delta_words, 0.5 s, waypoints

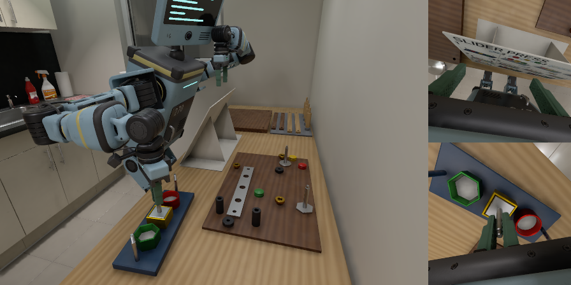R -164 378 512, 0 100 0, -53 0 85, 11. L 34 166 1133, 0 100 0, -29 0 -96, 110. Base. Camera 478, -1 39 92, 100 3 0

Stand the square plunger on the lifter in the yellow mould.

R down 12 tipaway 0 close 4 L right 0 B500500500
